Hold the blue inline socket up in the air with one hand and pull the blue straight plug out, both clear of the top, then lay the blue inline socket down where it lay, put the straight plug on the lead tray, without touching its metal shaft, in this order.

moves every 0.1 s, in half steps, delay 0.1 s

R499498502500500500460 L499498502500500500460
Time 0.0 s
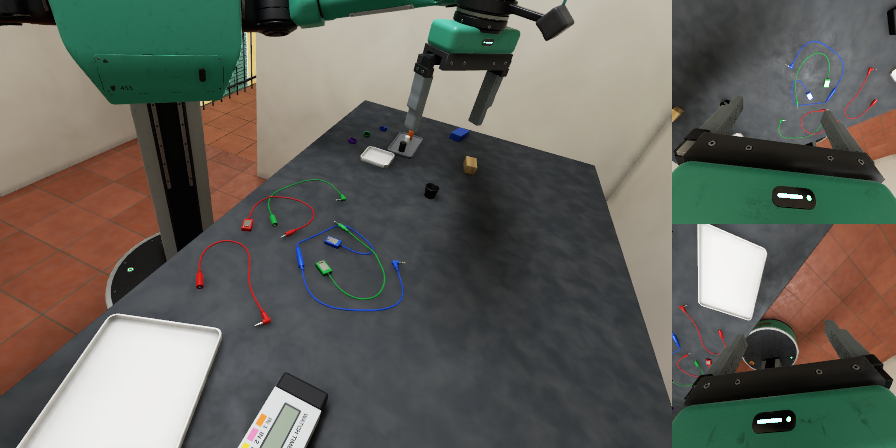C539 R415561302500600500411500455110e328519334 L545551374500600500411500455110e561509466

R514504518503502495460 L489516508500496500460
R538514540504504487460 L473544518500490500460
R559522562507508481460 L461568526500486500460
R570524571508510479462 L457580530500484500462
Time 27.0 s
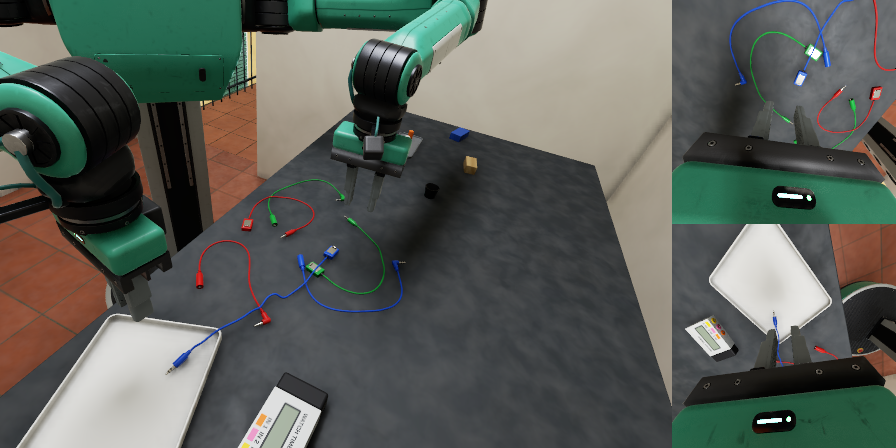C539 R457588312501600498418502558020e364532329 L520590373500600500405500530030e561521457

hold
hold
hold
hold
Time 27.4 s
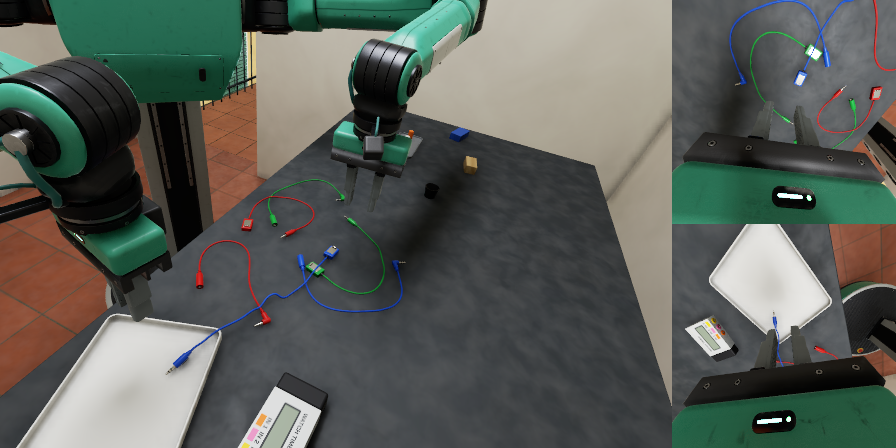C539 R457588312501600498418502558020e364532329 L520590373500600500405500530030e561521456

hold
hold
hold
hold
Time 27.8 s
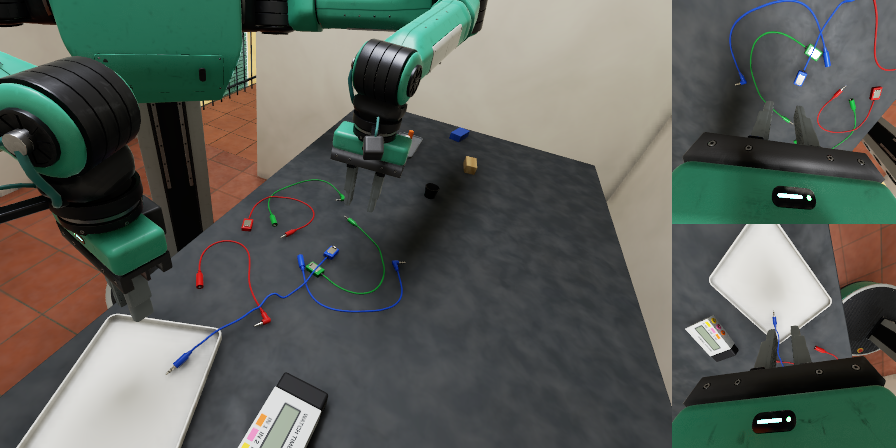C539 R457588312501600498418502558020e364532329 L520590373500600500405500530030e561521456

hold
hold
hold
hold
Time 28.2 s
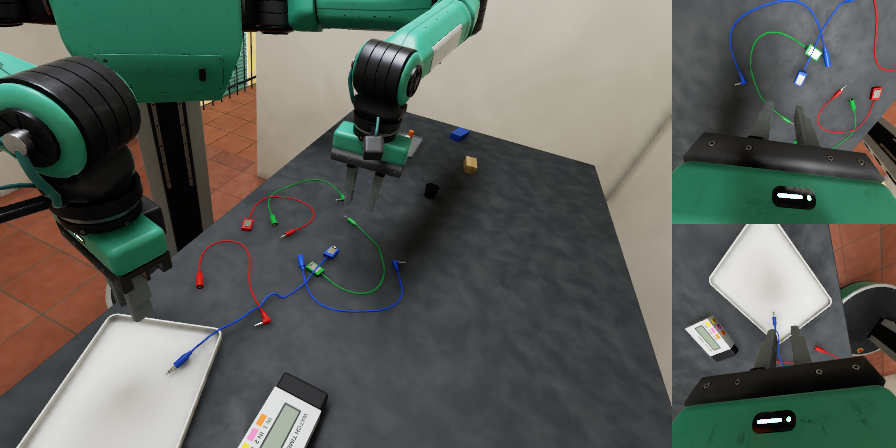C539 R457588312501600498418502558020e364532329 L520590373500600500405500530030e561521456

hold
hold
hold
hold
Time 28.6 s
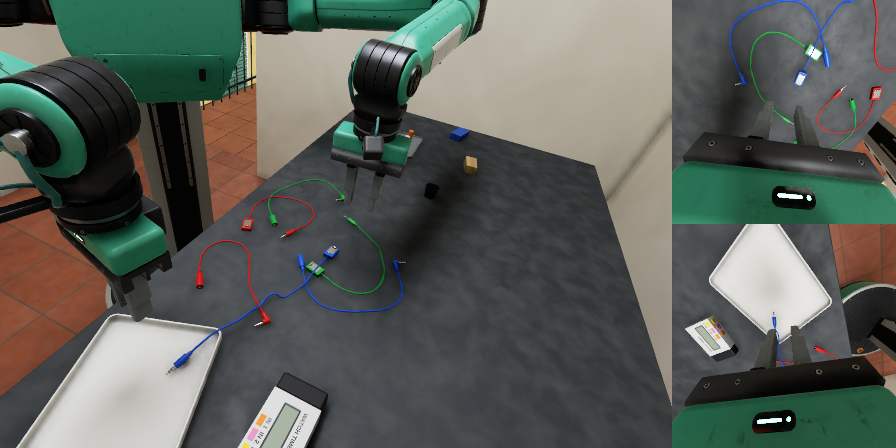C539 R457588312501600498418502558020e364532329 L520590373500600500405500530030e561521456

hold
hold
hold
hold
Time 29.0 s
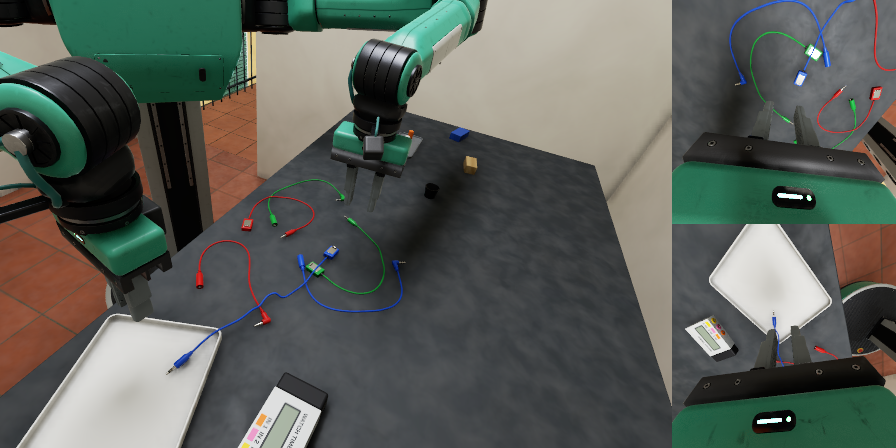C539 R457588312501600498418502558020e364532329 L520590373500600500405500530030e561521456

hold
hold
hold
hold
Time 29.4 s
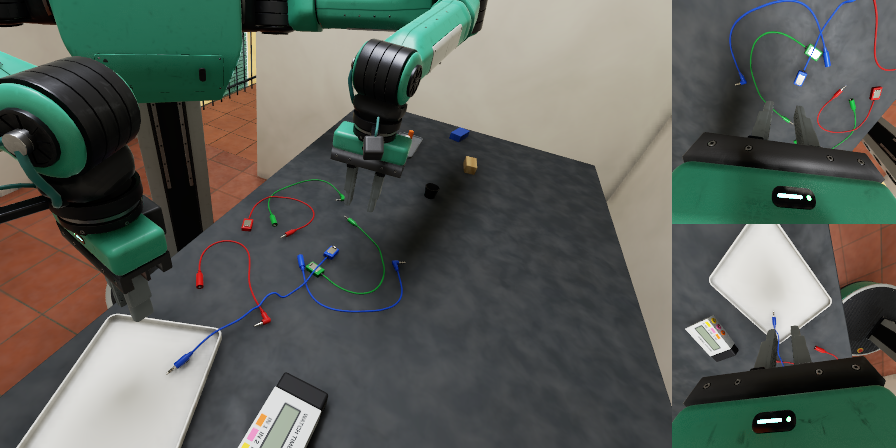C539 R457588312501600498418502558020e364532329 L520590373500600500405500530030e561521456

hold
hold
hold
hold
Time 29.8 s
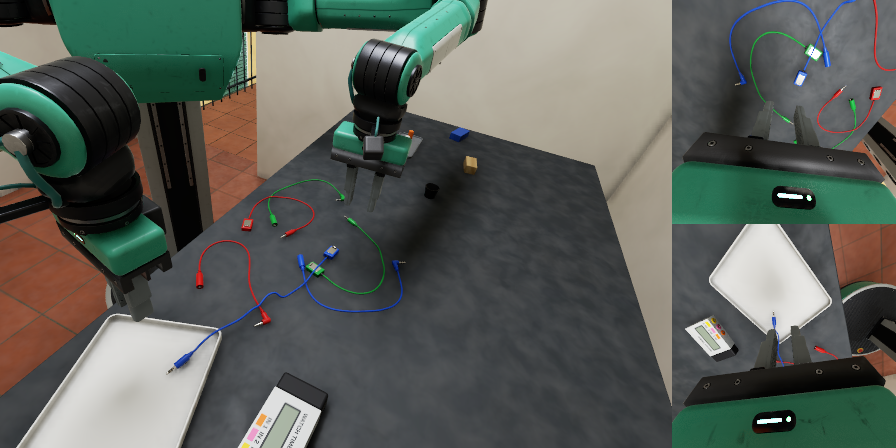C539 R457588312501600498418502558020e364532329 L520590373500600500405500530030e561521456

hold
hold
hold
hold
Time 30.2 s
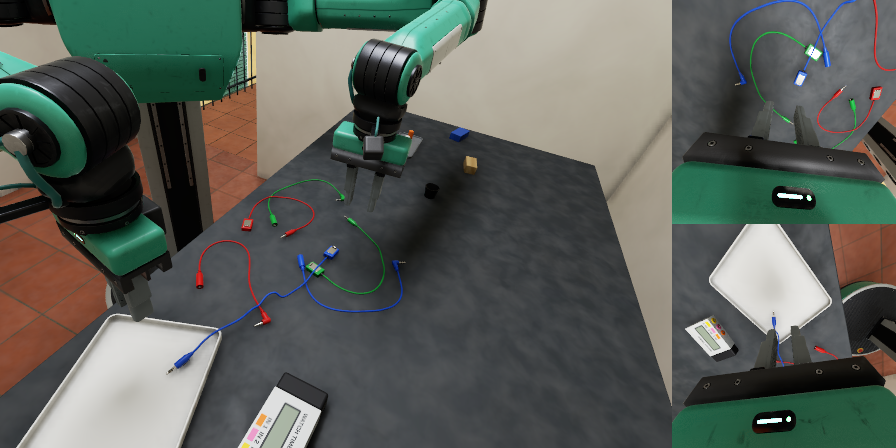C539 R457588312501600498418502558020e364532329 L520590373500600500405500530030e561521456

hold
hold
hold
hold
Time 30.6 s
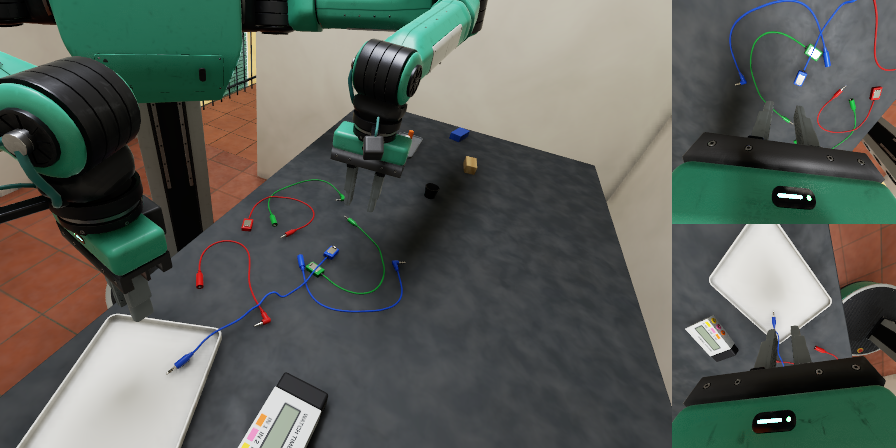C539 R457588312501600498418502558020e364532329 L520590373500600500405500530030e561521456

hold
hold
hold
hold
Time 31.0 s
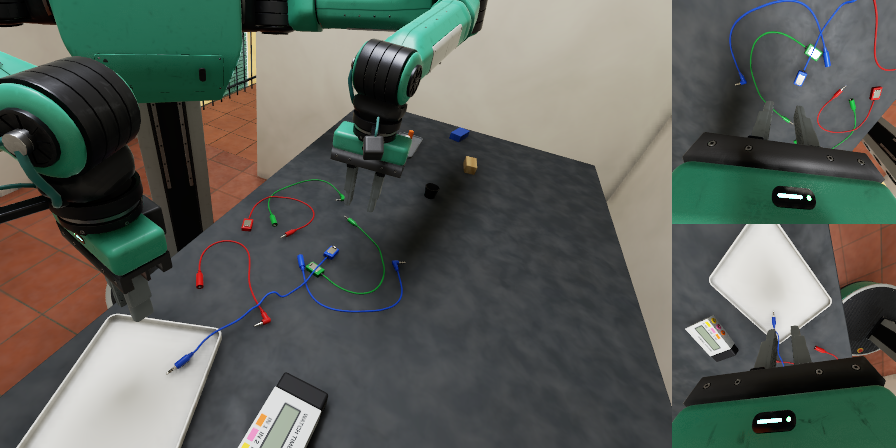C539 R457588312501600498418502558020e364532329 L520590373500600500405500530030e561521456

hold
hold
hold
hold
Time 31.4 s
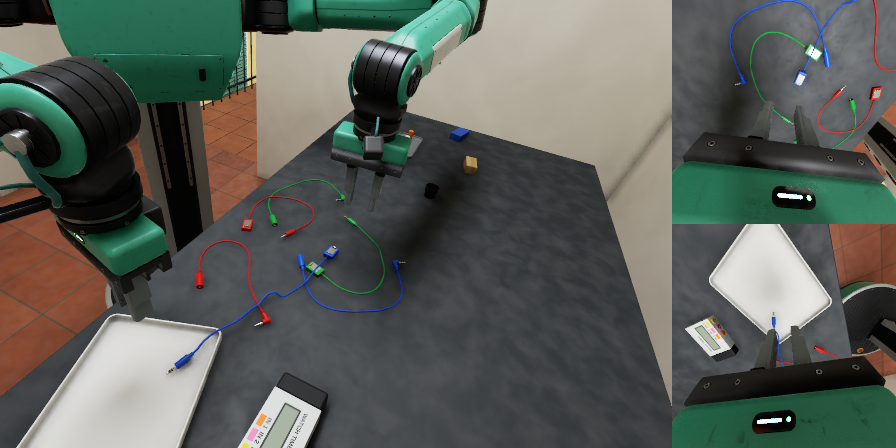C539 R457588312501600498418502558020e364532329 L520590373500600500405500530030e561521456

hold
hold
hold
hold
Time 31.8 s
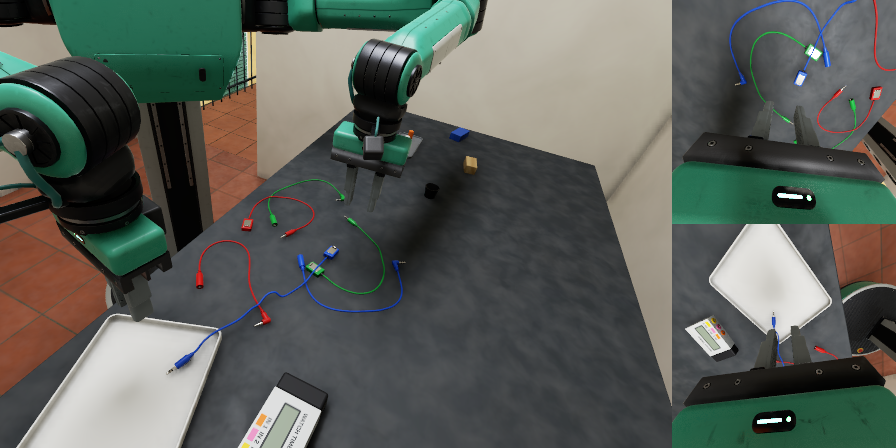C539 R457588312501600498418502558020e364532329 L520590373500600500405500530030e561521456

hold
hold
hold
hold
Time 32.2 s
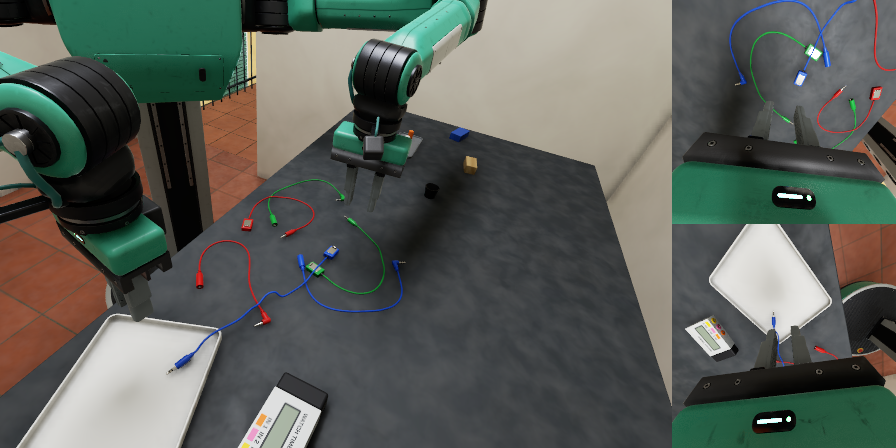C539 R457588312501600498418502558020e364532329 L520590373500600500405500530030e561521456

hold
hold
hold
hold
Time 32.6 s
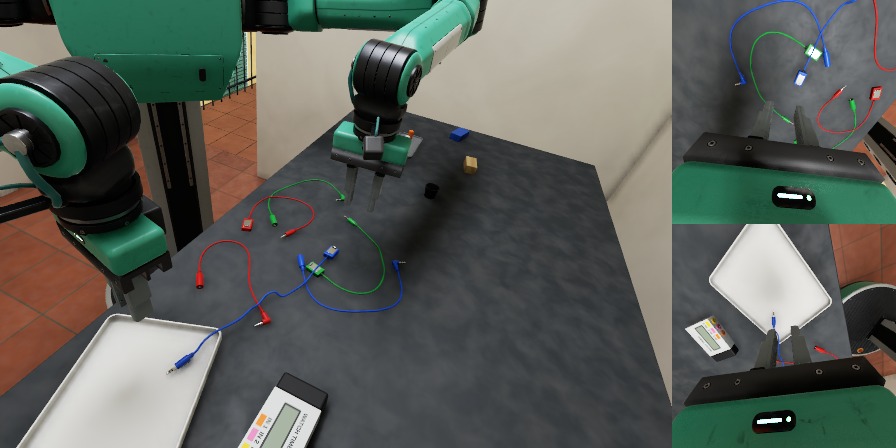C539 R457588312501600498418502558020e364532329 L520590373500600500405500530030e561521456

hold
hold
hold
hold
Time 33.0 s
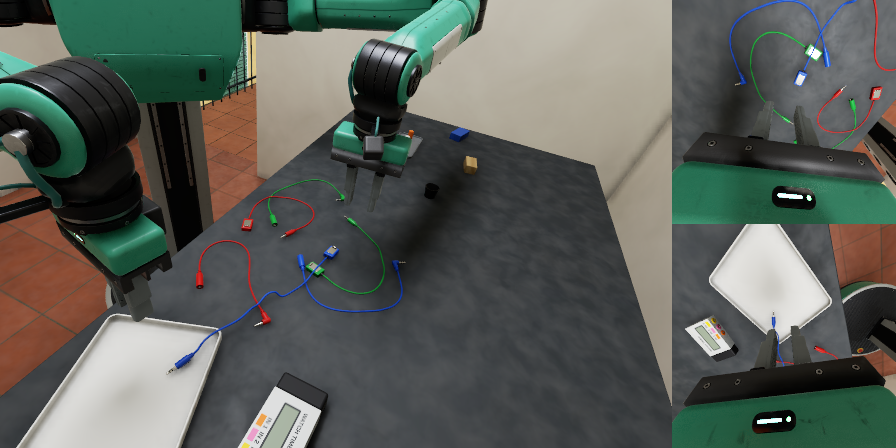C539 R457588312501600498418502558020e364532329 L520590373500600500405500530030e561521456

hold
hold
hold
hold
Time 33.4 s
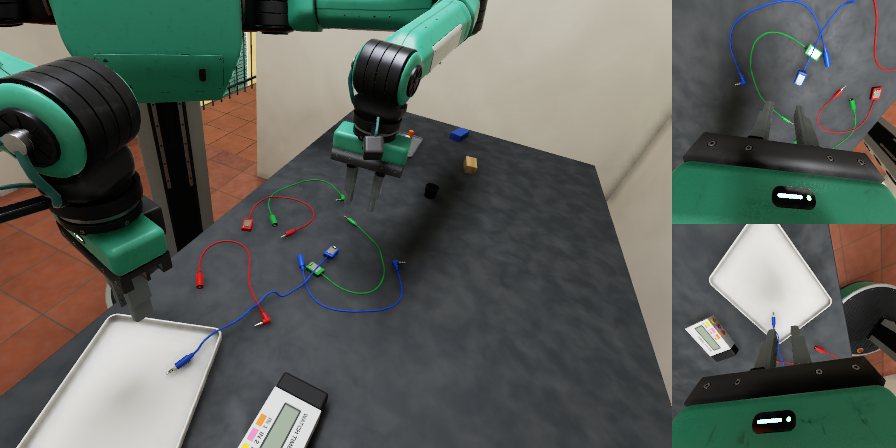C539 R457588312501600498418502558020e364532329 L520590373500600500405500530030e561521456

hold
hold
hold
hold
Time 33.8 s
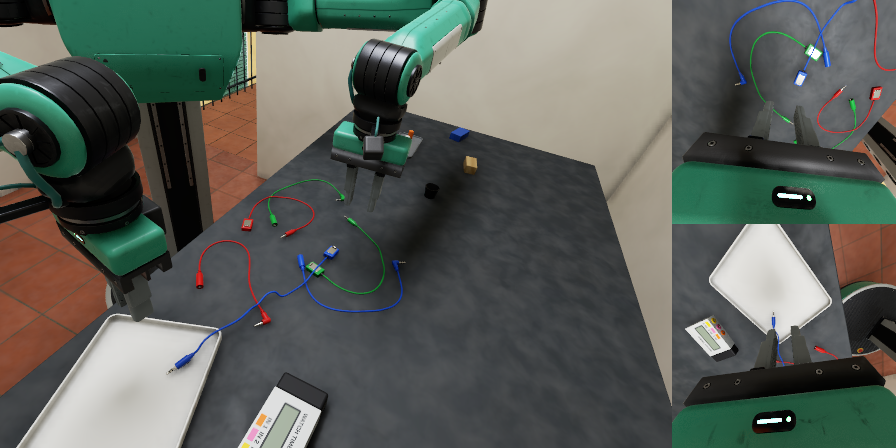C539 R457588312501600498418502558020e364532329 L520590373500600500405500530030e561521456

hold
hold
hold
hold
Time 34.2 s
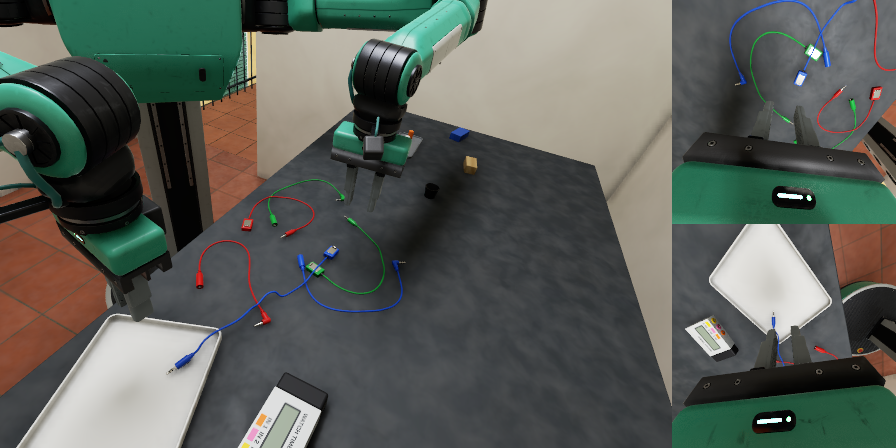C539 R457588312501600498418502558020e364532329 L520590373500600500405500530030e561521456

done
